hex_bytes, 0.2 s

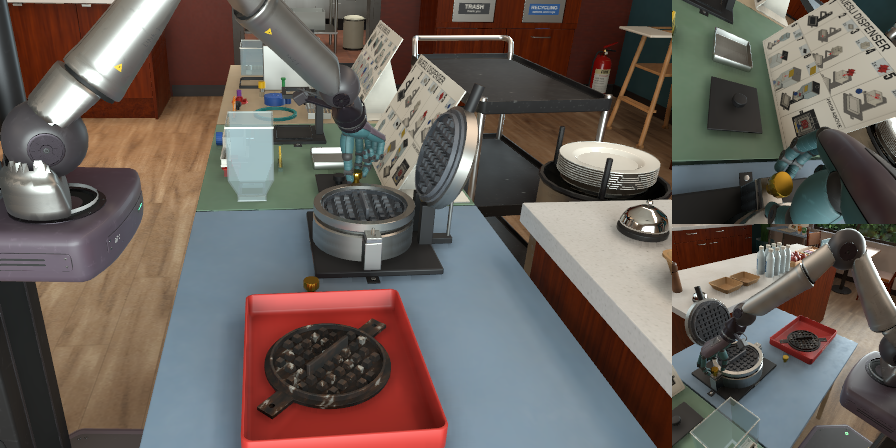R 52 473 1225, -1 100 -2, 48 2 87, 33, tips 14 23 125, 23 70 125, 6 71 125, -10 41 66, -22 39 60. Base. Camera 581, 1 44 90, 100 -2 0

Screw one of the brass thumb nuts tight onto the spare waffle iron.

7F680C7F17F97F4312A88800800800800800800800800800800800800800800800800800800
